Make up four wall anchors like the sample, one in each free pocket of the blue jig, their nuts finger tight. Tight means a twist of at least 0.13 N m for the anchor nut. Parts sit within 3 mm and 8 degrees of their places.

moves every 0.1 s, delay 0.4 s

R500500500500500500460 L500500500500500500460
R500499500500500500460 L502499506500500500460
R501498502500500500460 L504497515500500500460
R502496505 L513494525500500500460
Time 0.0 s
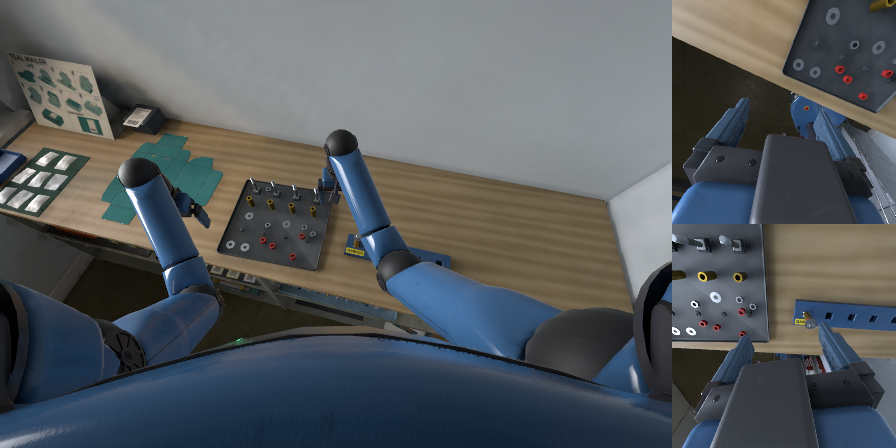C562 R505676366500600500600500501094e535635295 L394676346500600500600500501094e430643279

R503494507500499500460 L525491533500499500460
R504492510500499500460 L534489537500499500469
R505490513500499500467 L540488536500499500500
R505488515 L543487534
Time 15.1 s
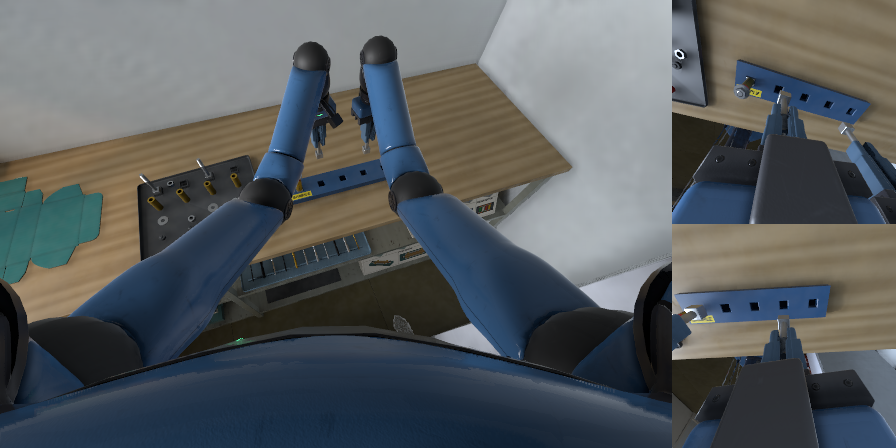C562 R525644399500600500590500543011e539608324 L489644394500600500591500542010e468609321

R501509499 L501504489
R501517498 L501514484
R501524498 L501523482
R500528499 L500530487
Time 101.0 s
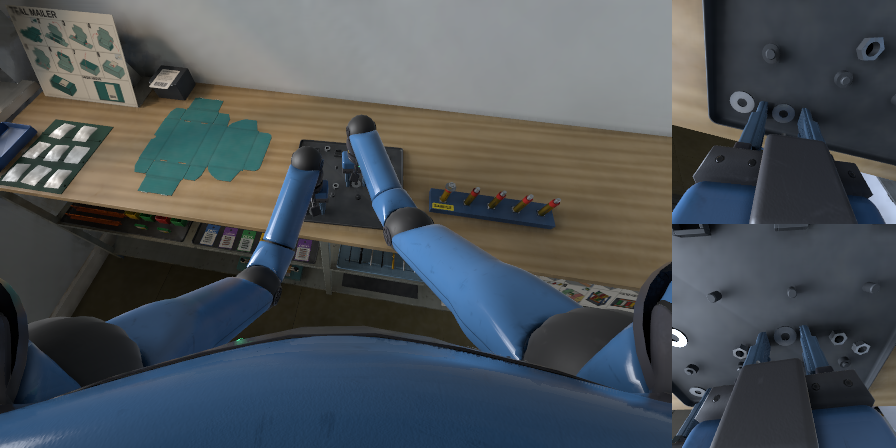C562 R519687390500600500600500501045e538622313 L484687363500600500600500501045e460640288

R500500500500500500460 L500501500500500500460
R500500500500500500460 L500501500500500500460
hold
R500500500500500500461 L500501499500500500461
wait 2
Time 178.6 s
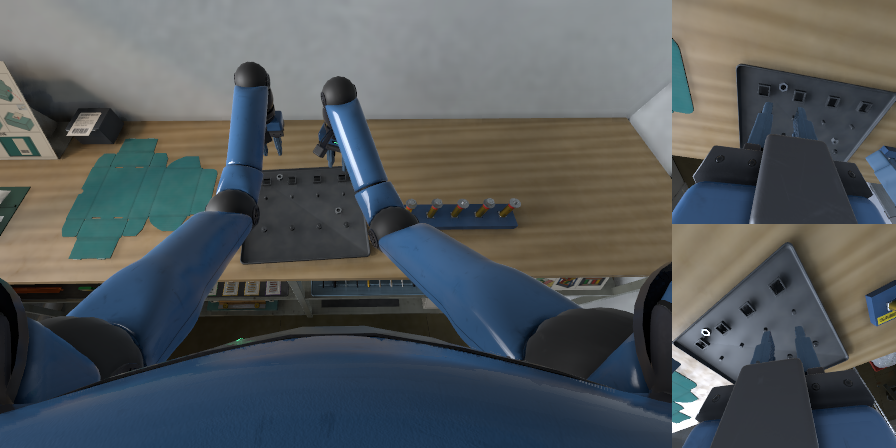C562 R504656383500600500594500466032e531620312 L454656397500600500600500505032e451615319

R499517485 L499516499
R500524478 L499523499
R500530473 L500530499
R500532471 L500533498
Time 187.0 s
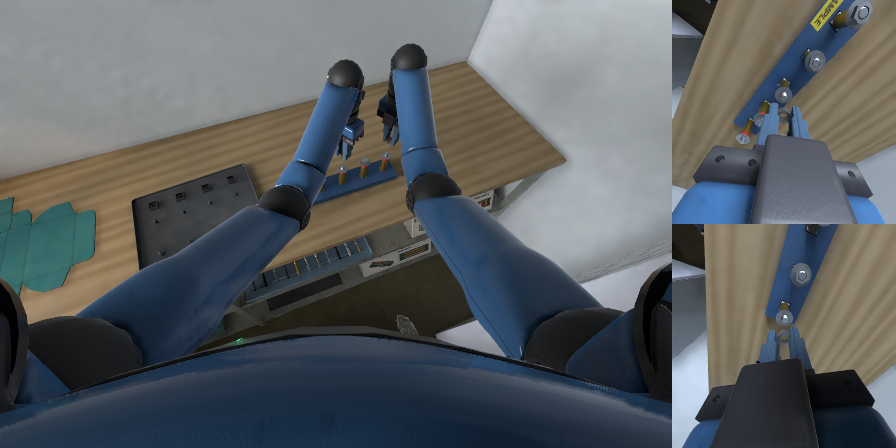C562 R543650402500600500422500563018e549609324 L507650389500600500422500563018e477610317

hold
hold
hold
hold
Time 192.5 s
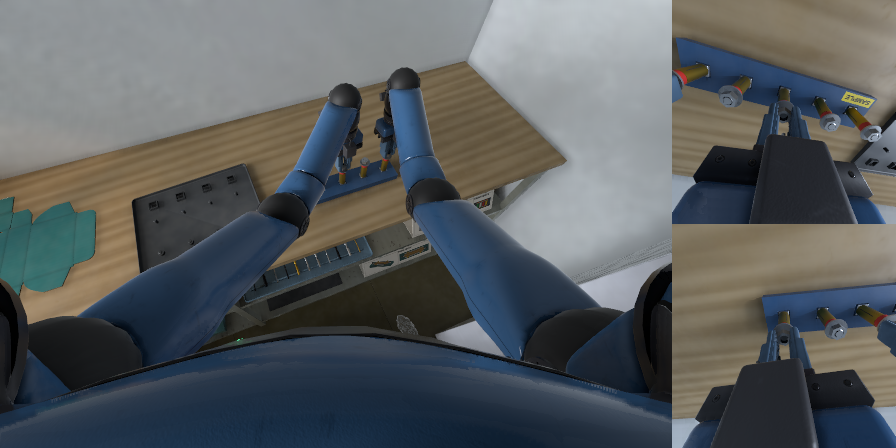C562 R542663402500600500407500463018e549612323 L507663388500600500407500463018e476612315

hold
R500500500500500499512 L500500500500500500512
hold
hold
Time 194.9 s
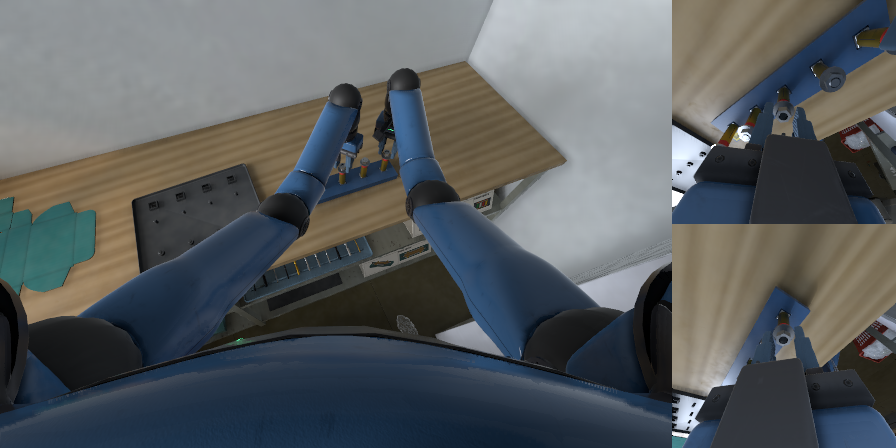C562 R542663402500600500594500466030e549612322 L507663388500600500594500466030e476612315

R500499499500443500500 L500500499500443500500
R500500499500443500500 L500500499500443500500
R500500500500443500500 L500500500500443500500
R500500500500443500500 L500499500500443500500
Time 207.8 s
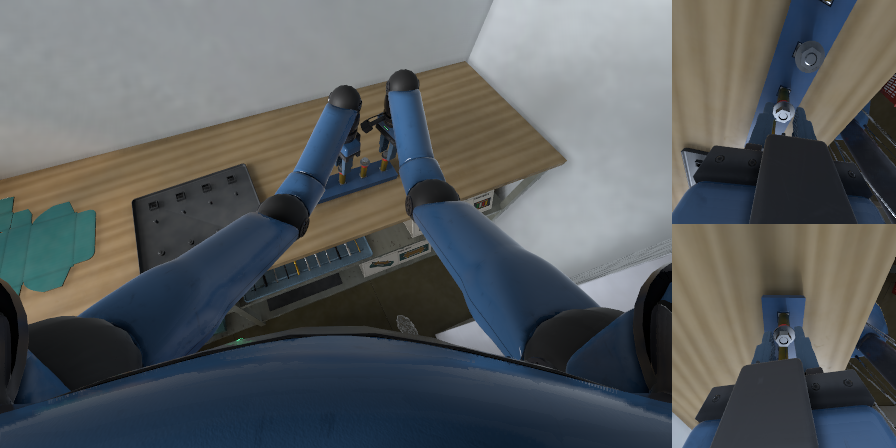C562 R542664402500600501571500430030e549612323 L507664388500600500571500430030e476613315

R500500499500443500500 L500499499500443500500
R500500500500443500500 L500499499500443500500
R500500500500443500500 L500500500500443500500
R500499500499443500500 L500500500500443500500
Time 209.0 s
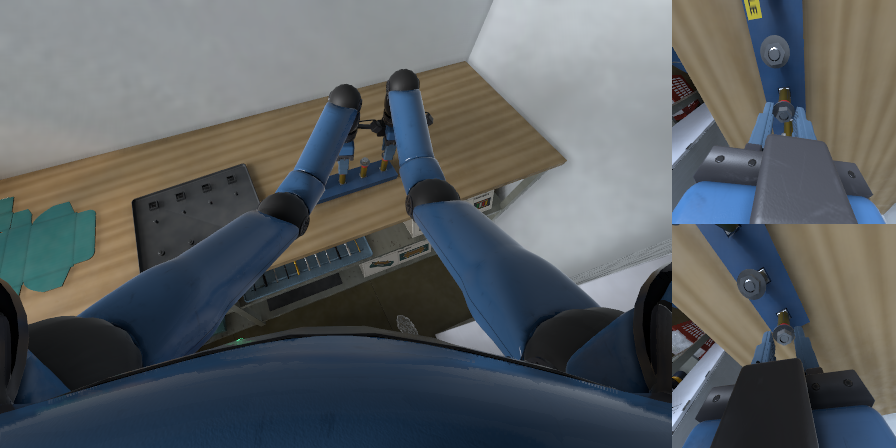C562 R543664402500600500473500596030e549612323 L507664388500600499473501596030e476612315

L500500500500498500500
hold
hold
R500499500500504500500 L500499499500504500500
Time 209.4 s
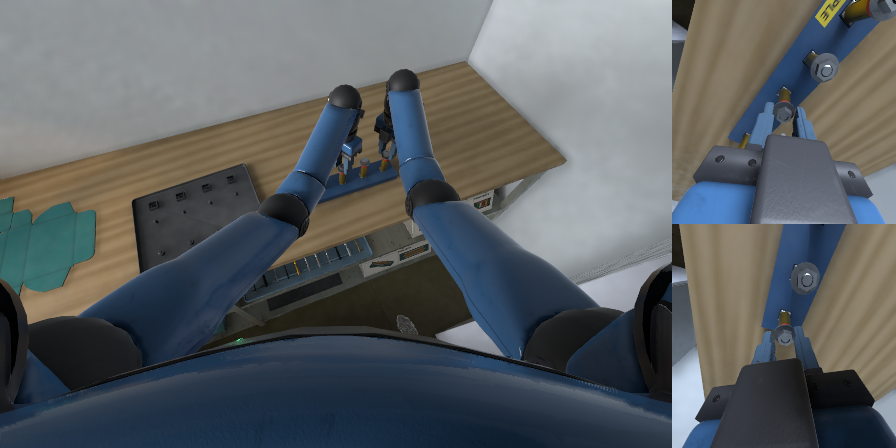C562 R543664402500600500422500563019e549612323 L507664388500600500423500563030e476613315

R500499500500524500500 L500499499500524500500
R500499500500546500500 L500499499500546500500
R500499500501555500500 L500499500500555500500
R500499500501556500500 L500499500500557500500
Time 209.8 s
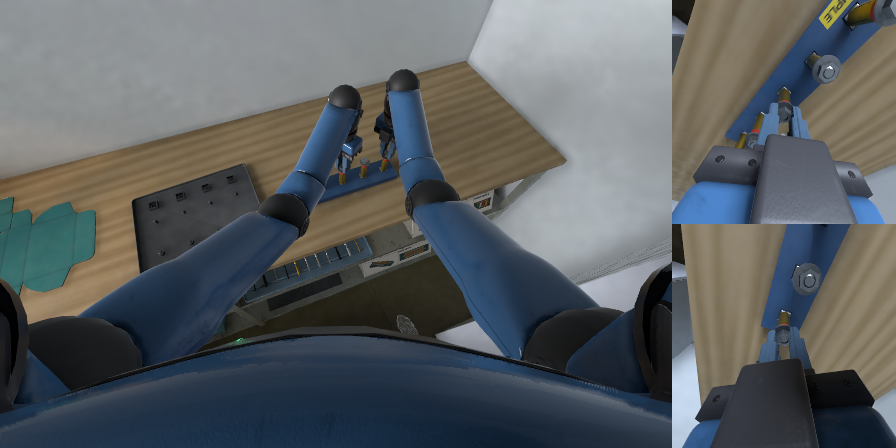C562 R543664402500600500423500564018e549612323 L507664388500600500423500564018e476613315

R500499500501557500500 L500499499500557500500
R500499500500557500500 L500499499500557500500
R500499500500557500500 L500499500500557500500
R500499500501557499500 L500499500499557500500
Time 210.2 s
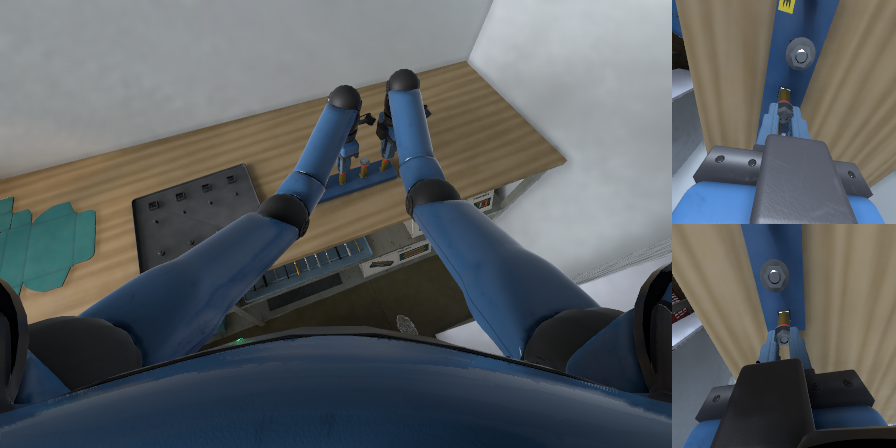C562 R542664402500600500480500598018e549612323 L507664388500600500480500598018e476613315

R500499500501557499500 L500499499499557500500
R501499500501557500500 L500499499500557500500
R501499500501557500500 L500499499500557500500
R501499500500557499500 L500499499500557500500
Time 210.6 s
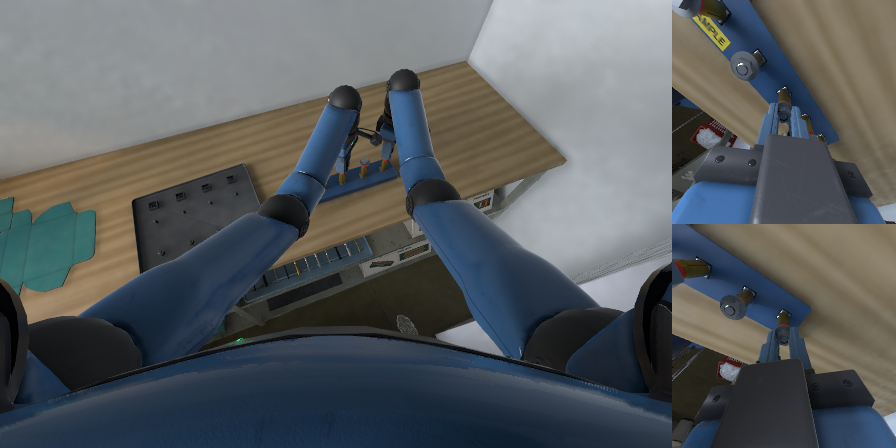C562 R542664402500600500562501578018e549612323 L507664388500600500562500578018e476612315

R501499500500557499500 L500499499500557500500
R501500499501557499500 L500499499499557500500
R501500499501557499500 L500499499499557500500
R500500500500557500500 L500499499500557500500
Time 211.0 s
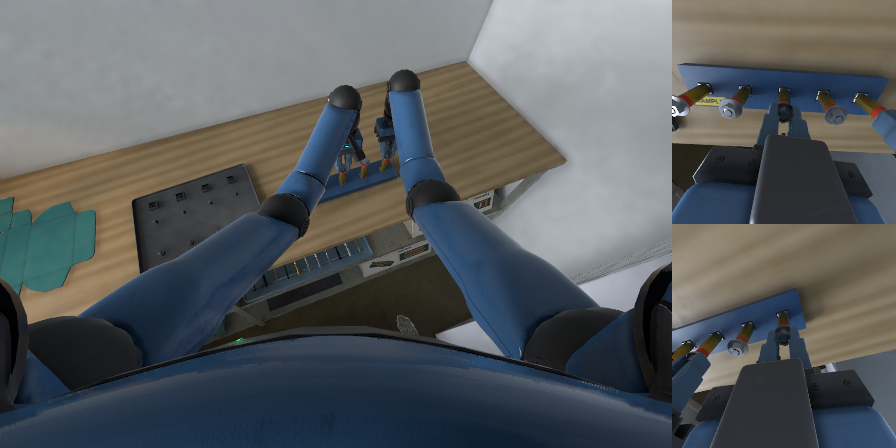C562 R542664402499600500600501503018e549611323 L507664388500600500600500503018e476613315

R500500500500557500500 L500499499500557500500
R501500499500557499500 L500499499499557501500
R501500499501557499500 L500499499499557501500
R501500500501557499500 L500499499500557500500
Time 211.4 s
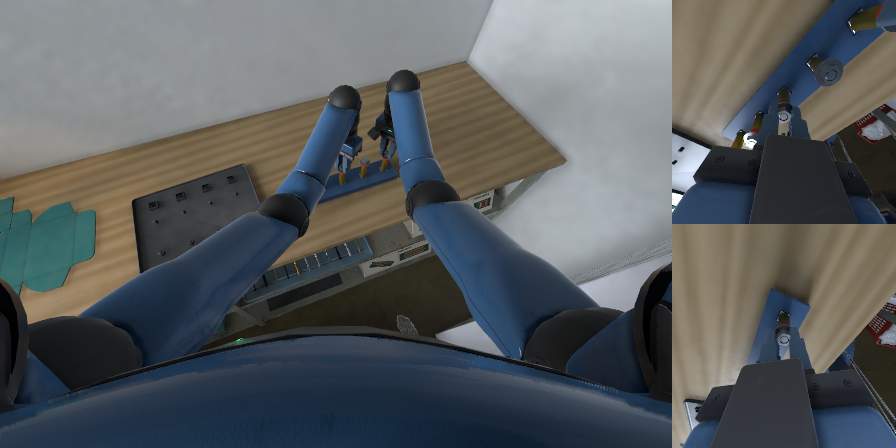C562 R542664402500600500566500425018e549612323 L507664388500600500566500425018e476613315

R500500500500557500500 L500499499500557500500
R500500500500557500500 L500499499500557500500
R500500500501557499500 L500499499499557500500
R500500500501553499500 L500499499499553500500
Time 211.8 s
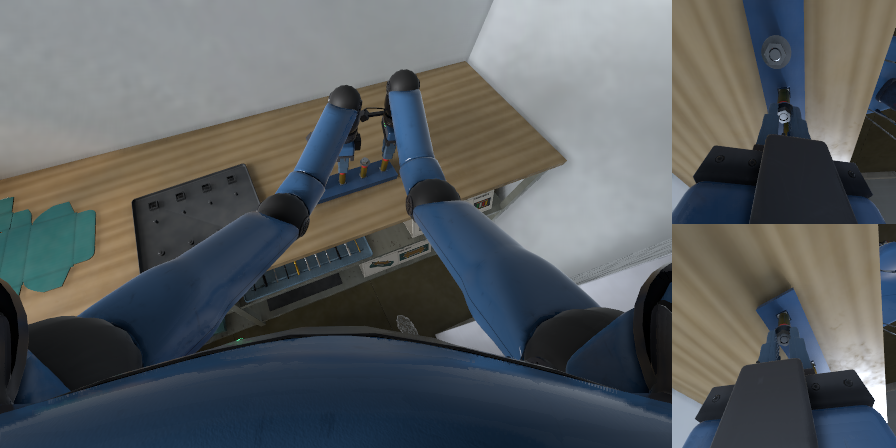C562 R543664402500600500485500401018e549612323 L507664388500600500485500401018e476613315

R500500500501533499500 L500499499500533500500
R501499500501512500500 L500499499500511500500
hold
hold
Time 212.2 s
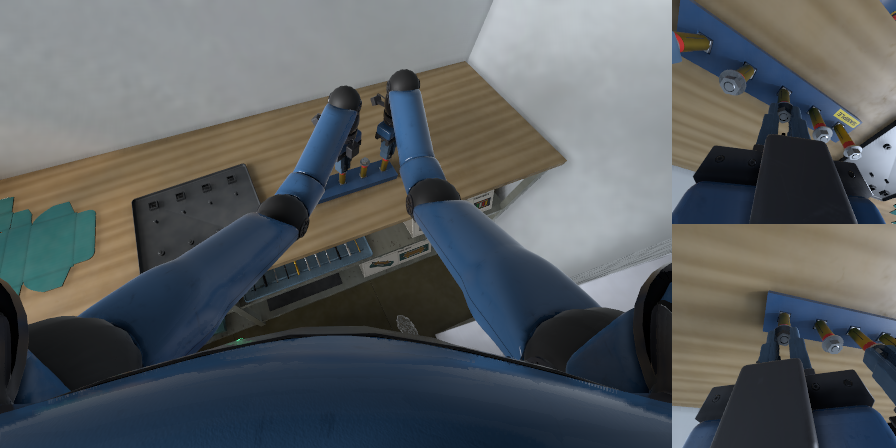C562 R542664402500600500421500439018e549611323 L507664388500600500421500439018e476613315

R500500500500499499512 L500499499499500500512
hold
hold
hold
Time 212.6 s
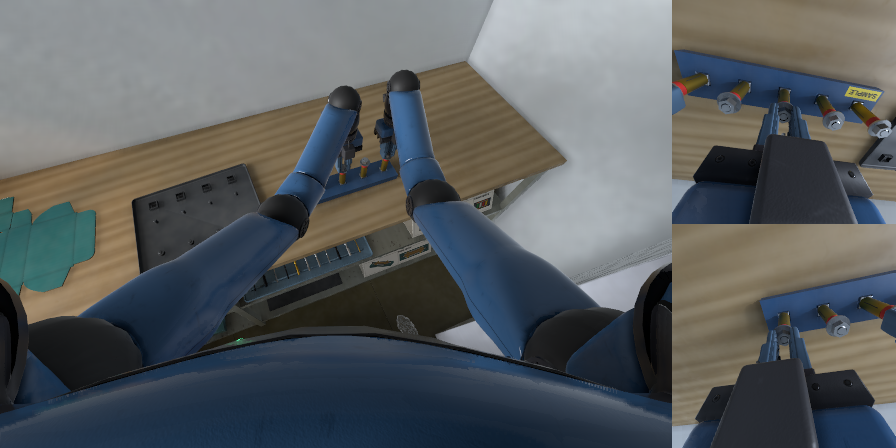C562 R542664402499600500406499465018e549612323 L507664388500600500407500464018e476613315

hold
hold
R500499500500496500500 L500500500500496500500
R500499500500476500500 L500500500500476501500
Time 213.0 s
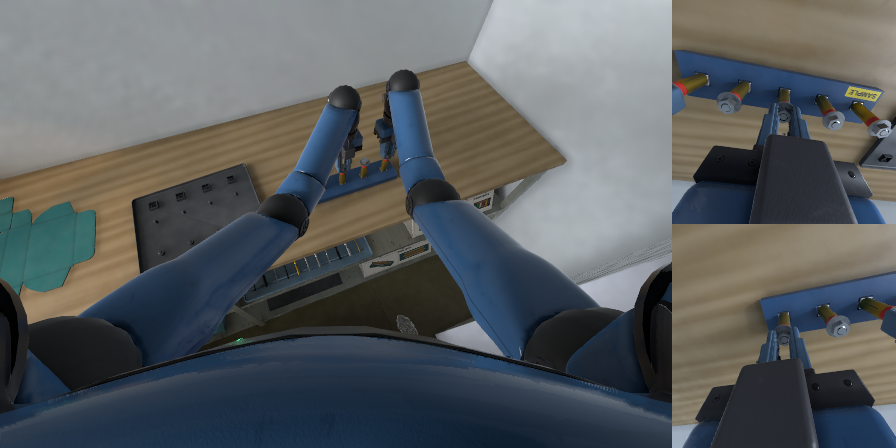C562 R543664402500600500407500464029e549612323 L507664388500600500407500464025e476613315

R500499500500455500500 L500500500500455501500
R500500499500445500500 L500500500500445500500
R500500499500443500500 L499499500501443500500
R500499500500443500500 L499499499500443500500
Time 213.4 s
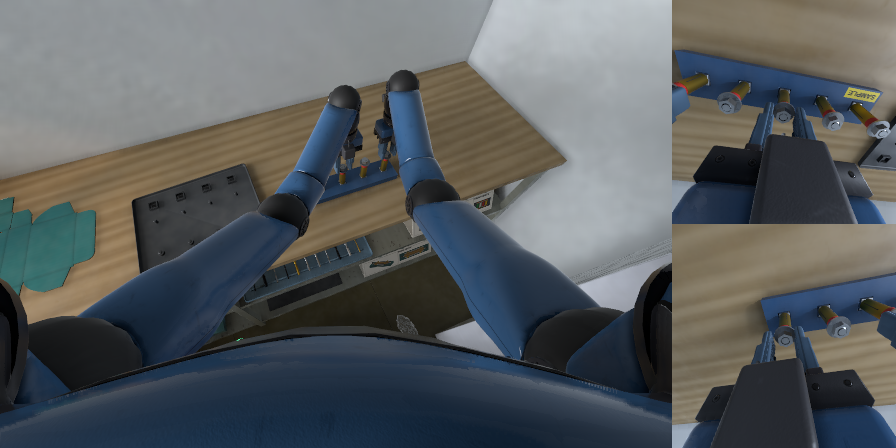C562 R542664402500600500408500462030e549612323 L507664388500600500408500462030e476613315

R500499500500443500500 L500500499500443500500
R500500500499443500500 L500500500500443500500
R500500499499443500500 L501500500500443500500
R500499500500443501500 L500499500500443500500
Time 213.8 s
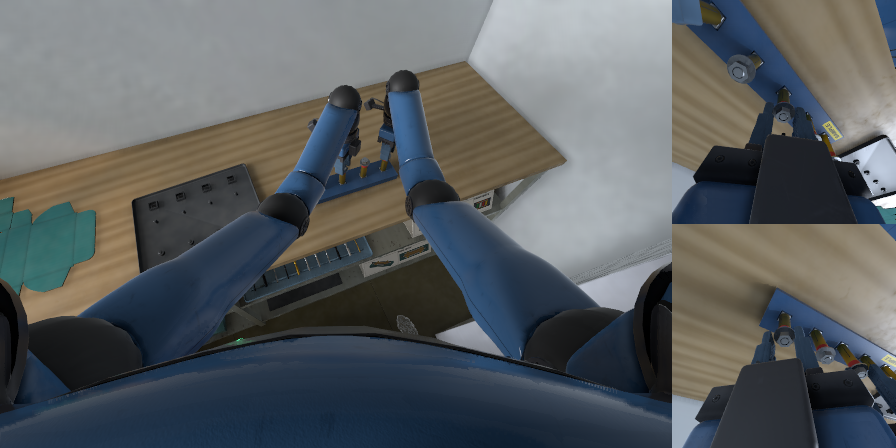C562 R543664402500600500470500405030e549612323 L507664388500600500470500404030e476613315

R500500500500443501500 L500499500500443500500
R500500500500443500500 L500500499500443500500
R500499499500443500500 L500500499500443500500
R500499499500443500500 L500500500500443500500
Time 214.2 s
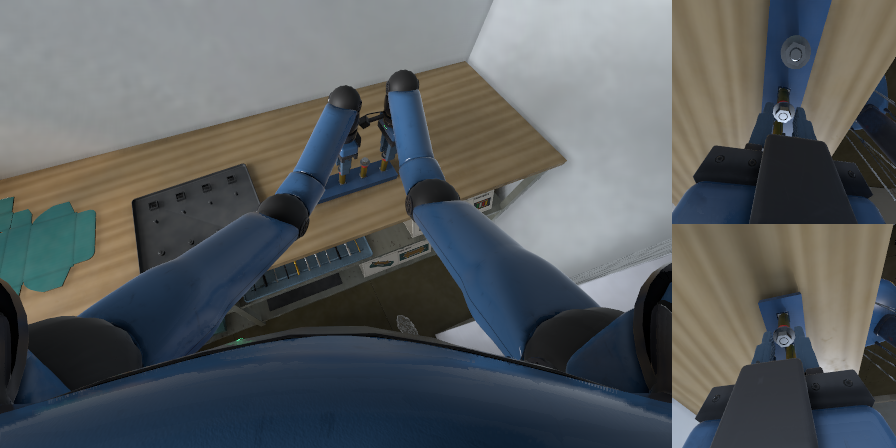C562 R542664402500600500554500416030e549612323 L507664388500600500554500416030e476613315

R500500500500443500500 L500499500500443500500
R500500500500443500500 L500499500500443500500
R500499500500443500500 L500500500500443500500
R500499500500444500500 L500500500500443500500
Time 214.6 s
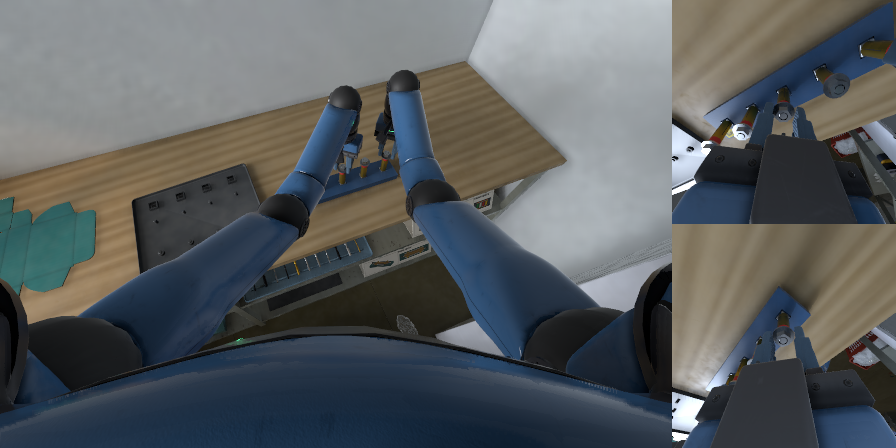C562 R543664402500600500599500488030e549612323 L507664388500600500599500488030e476613315

R500500499500443500500 L500499499500443500500
R500500499500443500500 L500499499500443500500
R500499500500443500500 L500500500500443500500
R500499500500443500500 L500500500500444500500
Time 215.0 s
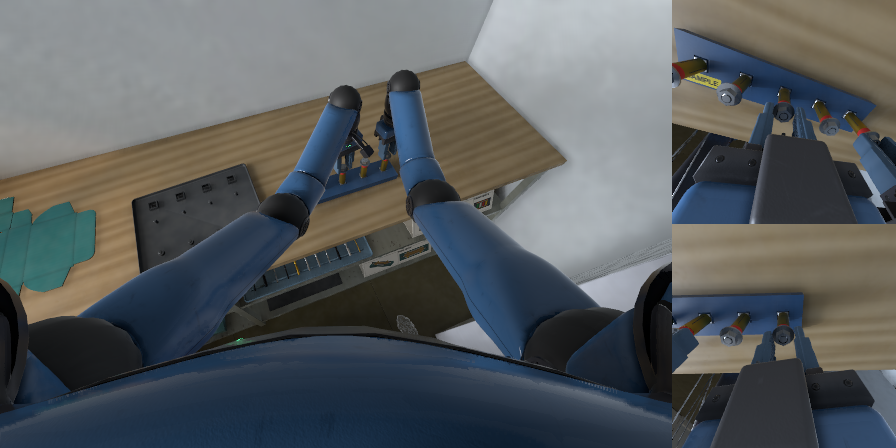C562 R543664402500600500573500568030e549612323 L507664388500600500573500568030e476612315

R500500500500443500500 L500499500500443500500
R499500500500443500500 L499500500500443500500
R499499500500447500495 L499500500500447501495
R500499499500468500500 L500500499500468501500
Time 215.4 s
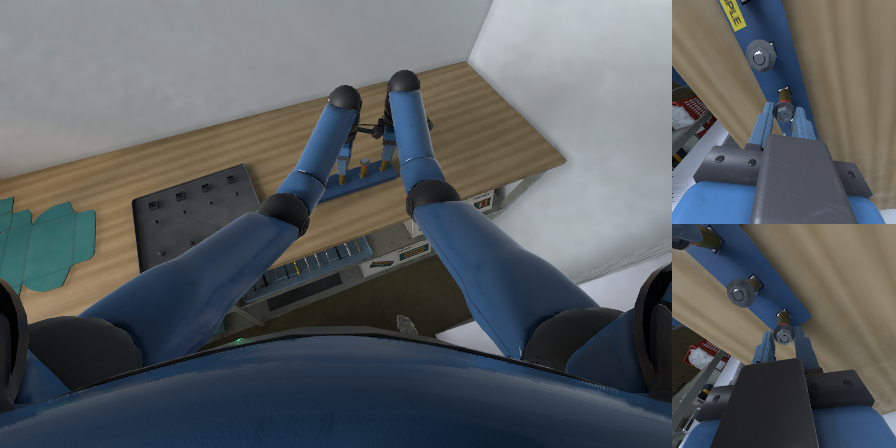C562 R543664402500600500495500600030e549612323 L507664388500600499495501600030e476612315

R500500499500489500500 L501499499501489500500
R500500500501498500495
L500499500500500500495
R500499500500500500495
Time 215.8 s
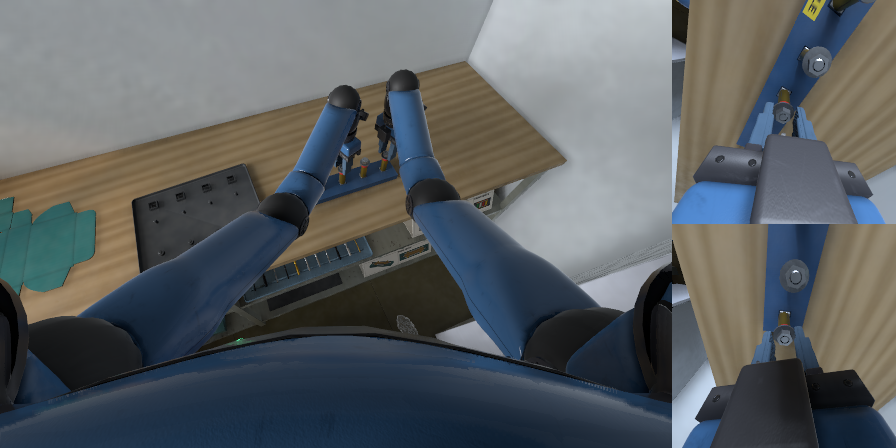C562 R542664402500600500425500566030e549612323 L507664388500600499425500566030e476612315

L500500500500500500495
hold
R501500499500505500500 L500500499500504500500
R500500499500525500495 L500500499500524500500
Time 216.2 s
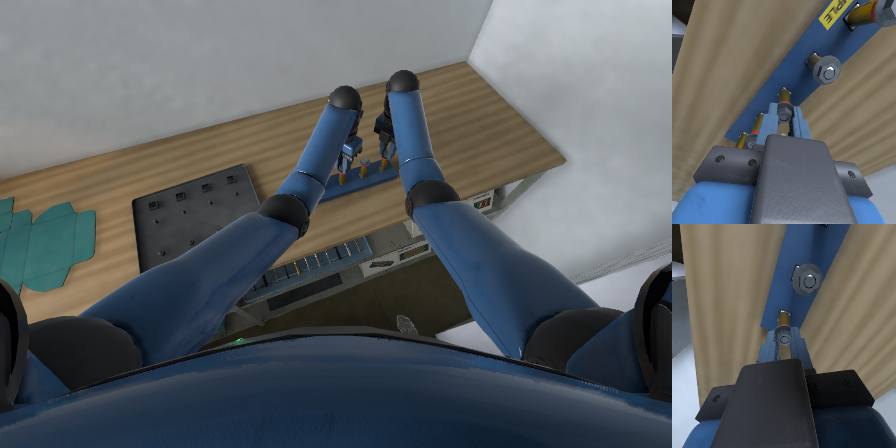C562 R542664402500600501422500563020e549612323 L507664388500600500422500563020e476613315

R500500499500546500500 L500500500500546500495
R500500500500555500500 L500500500500556500500
R500500500500557500500 L500500499500557500500
R501500500500557500500 L500500499500557500500
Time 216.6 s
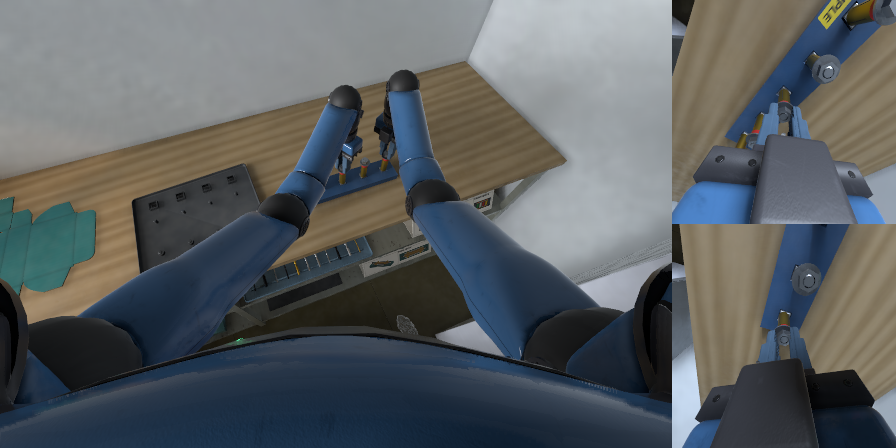C562 R542664402500600500428500569018e549612323 L507664388500600500427500569018e476613315

R501500500500557500500 L500500500499557500500
R500500500500557500500 L500500500499557500500
R500500500500557499500 L500500499499558500500
R500500500500557499500 L500500499500557500500
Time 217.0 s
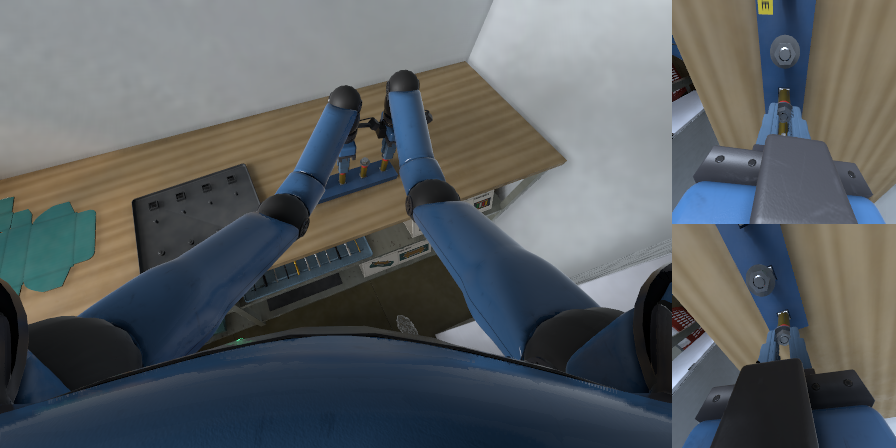C562 R542664402500600500502500600018e549612323 L507664388500600501502499600018e476613315

R501500500501558500500 L500500499499557500500
R501500500501558500500 L500500499499558500500
R501500500500557499500 L500500499500557500500
R501500500500557499500 L500500499500557500500
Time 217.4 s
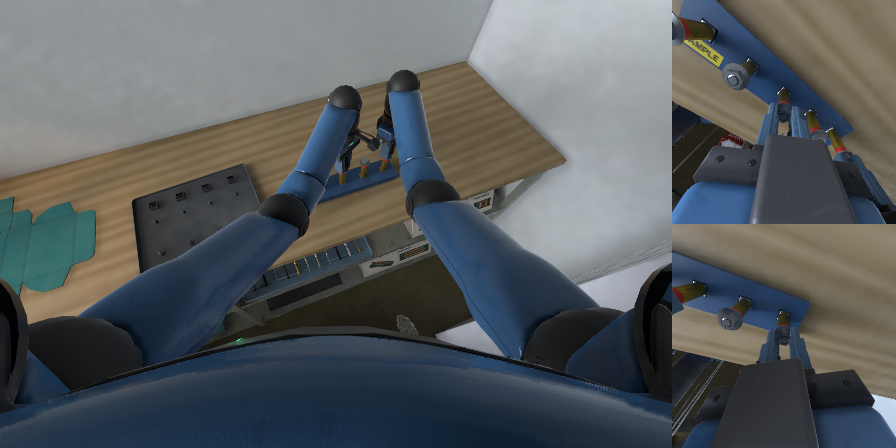C562 R542664402500600500571500571018e549612323 L507664389500600500571500570018e476613315

R500500500500557499500 L500500500499557500500
R501500500500557500500 L500500500499557500500
R501500500501557500500 L500500499500558500500
R501500500501557499500 L500500499500557500500
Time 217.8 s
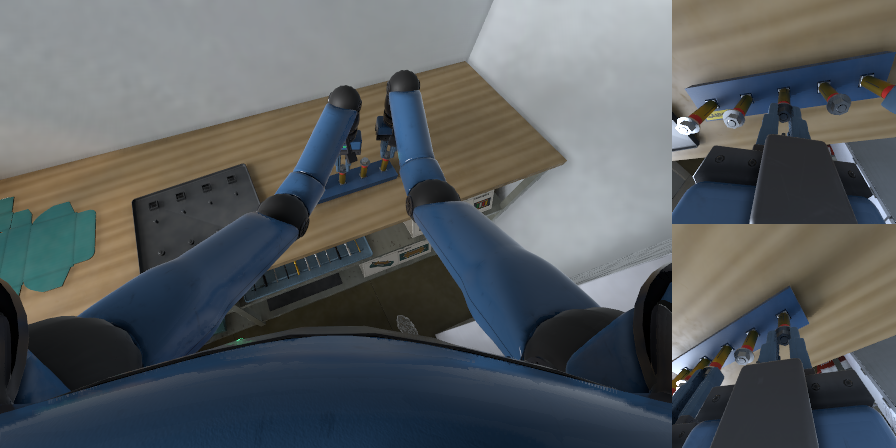C562 R542664402500600500598500480018e549612323 L507664388500600500598500480018e476613315

R500500499500558499500 L500500499500557500500
R500500499500557500500 L500500499500557500500
R500500500500557500500 L500500499500557500500
R500500500500558500500 L501500499499558500500
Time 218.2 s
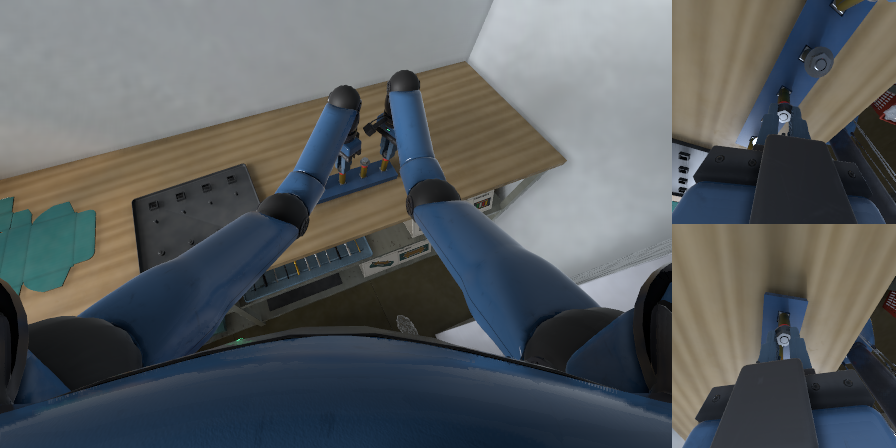C562 R543664402500600500547501412018e549612323 L507664388500600500547500412018e476613315

R500500500500554500500 L500500500499554500500
R500500500500533500505 L500500500500533500505
R500500500500512500505 L500500500500512500505
hold
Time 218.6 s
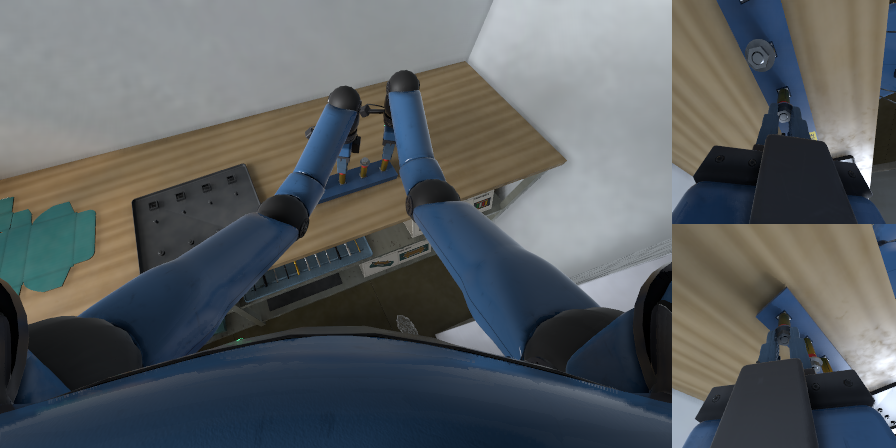C562 R543664402500600500463500407018e549612323 L507664388500600500463500407018e476613315

hold
hold
hold
R500499500501500499529 L500500500500500500529
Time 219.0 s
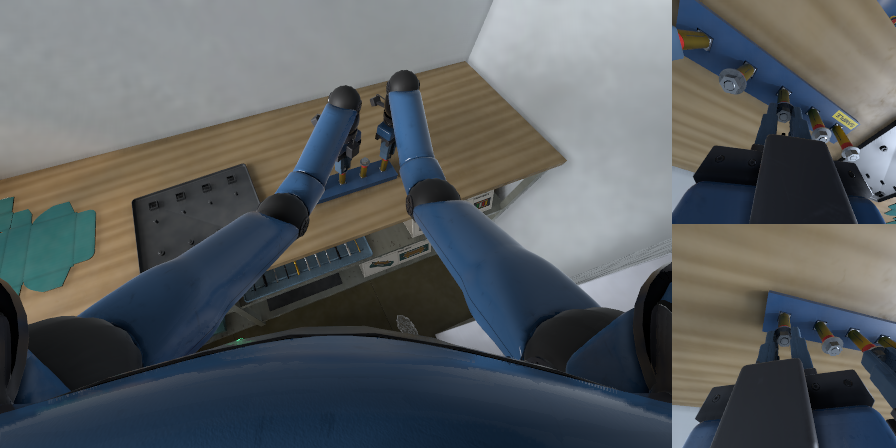C562 R542664402500600500429499429021e549612323 L507664388500600499429500429021e476612315

hold
R500500499500500500500
hold
R500497500 L500496499
R500491500 L500491499
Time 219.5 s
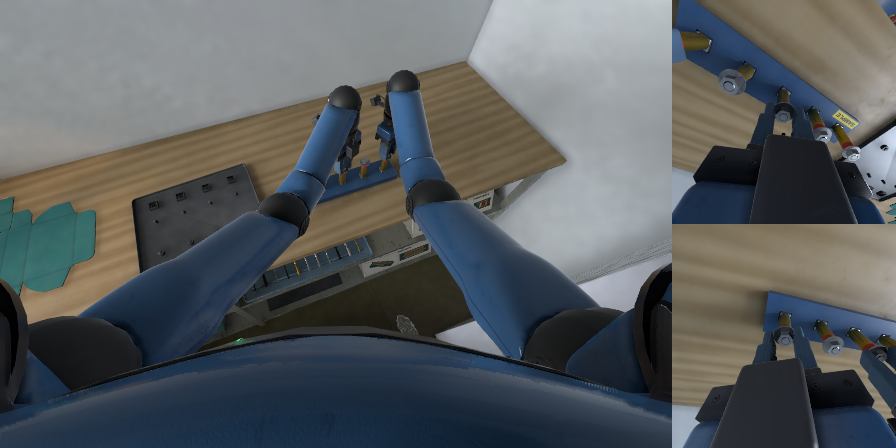C562 R543664402500600500429500429035e549612323 L507665388500600499429500429035e476612315

R501482500 L498482500
R504471500 L496471502
R508464500 L492465504
R513464500 L487464506
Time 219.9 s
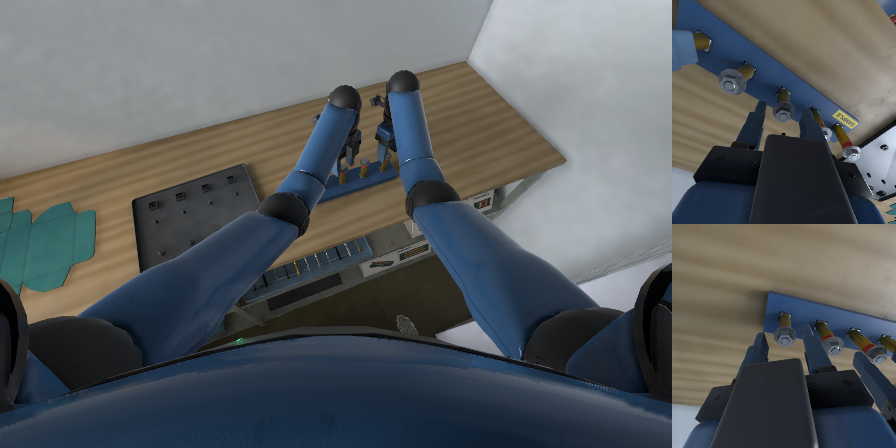C562 R543663402500600500429500429050e549612323 L507663388500600499429500429050e476612315

R513471500 L487471507
R509481500 L491481505
R505490500 L495489503
hold
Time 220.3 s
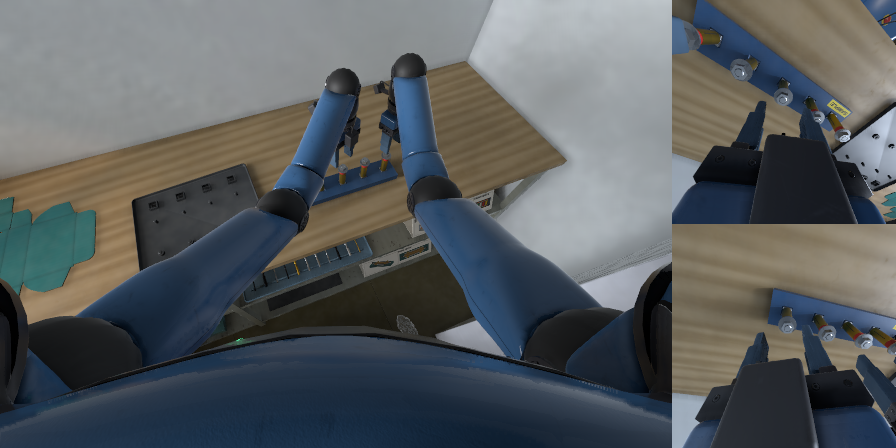C562 R545650402500600501429501429050e551609325 L504651390500600500429500429050e475609318

hold
hold
hold
hold
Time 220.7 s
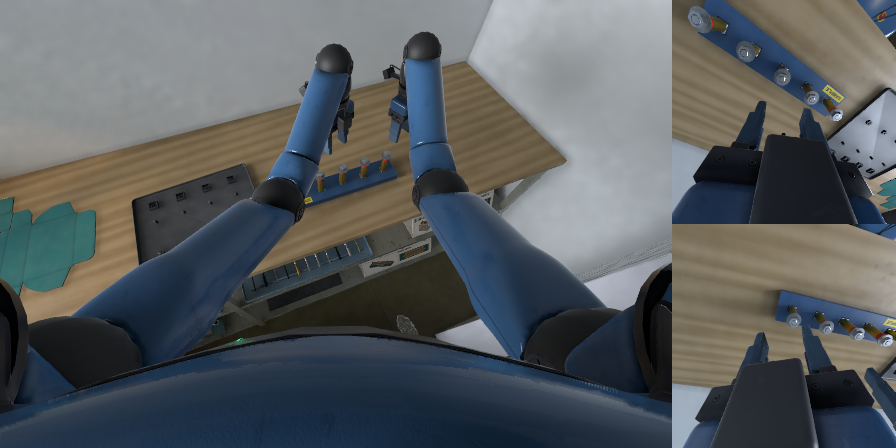C562 R549643402500600500429500429050e552607326 L501643392500600499429500429050e474607320

hold
hold
hold
hold
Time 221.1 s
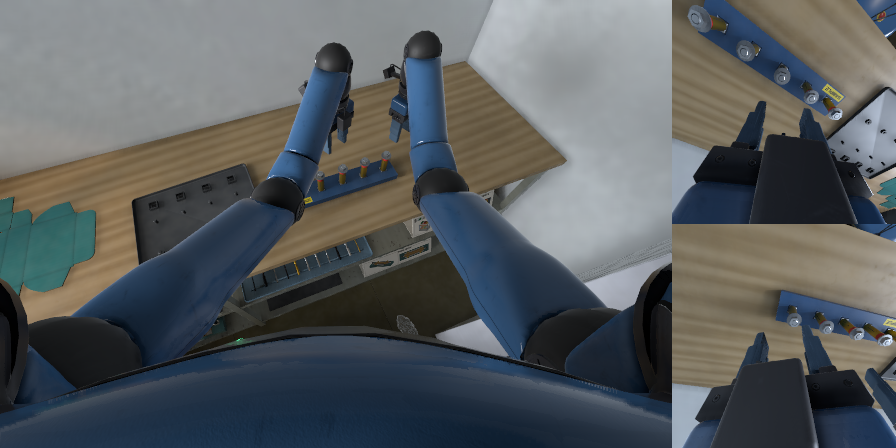C562 R549643402500600500429500429050e552607326 L501643392500600499429500429050e474607320

hold
hold
hold
hold
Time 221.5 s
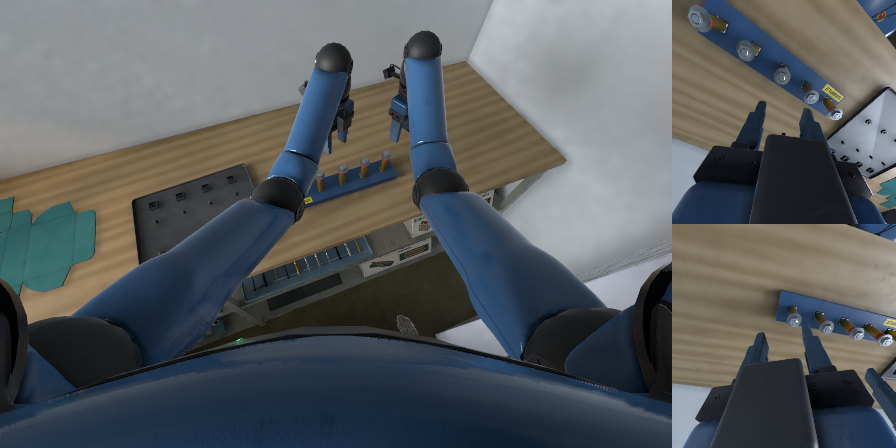C562 R549643402500600500429500429050e552607326 L501643392500600499429500429050e474607320

done
